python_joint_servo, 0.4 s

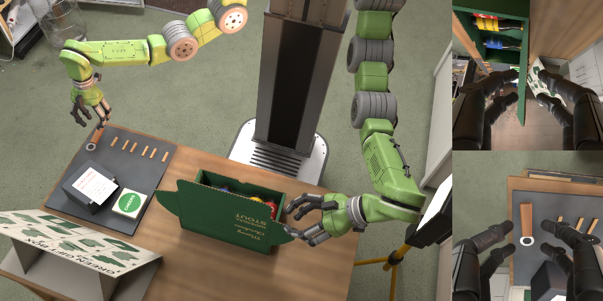R joints 47 7 50 50 144 125 -6, 459 -544 844, 17 2 -99, -12 99 0, 35, tips 19 -26 147, 18 26 147, -18 26 147, -18 -26 147. L joints 15 35 34 43 104 -139 -113, 656 163 1011, 12 -73 -67, 98 18 -1, 25, tips 19 21 146, 18 -21 146, -18 -21 147, -18 21 147. Torso joints 683. Base. Camera 1089 161 1910, -52 -20 -83, -35 94 -1
right.servo_j([0.812, 0.127, 0.867, 0.867, 2.517, 2.185, -0.100])
right.gripper.move(0.035)
right.move_thumb(0.019, -0.026, 0.147)
right.move_index(0.018, 0.026, 0.147)
right.move_middle(-0.018, 0.026, 0.147)
right.move_ring(-0.018, -0.026, 0.147)
left.servo_j([0.269, 0.608, 0.585, 0.752, 1.821, -2.424, -1.978])
left.gripper.move(0.025)
left.move_thumb(0.019, 0.021, 0.146)
left.move_index(0.018, -0.021, 0.146)
left.move_middle(-0.018, -0.021, 0.147)
left.move_ring(-0.018, 0.021, 0.147)
torso.move(0.683)
base.move(0.000, 0.000, 0.000)

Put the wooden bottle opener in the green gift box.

right.servo_j([0.802, 0.171, 0.728, 0.854, 2.611, 2.018, -0.008])
left.servo_j([0.270, 0.607, 0.586, 0.752, 1.822, -2.425, -1.977])
left.gripper.move(0.026)
left.move_thumb(0.019, 0.021, 0.147)
left.move_index(0.018, -0.021, 0.147)
left.move_middle(-0.018, -0.020, 0.146)
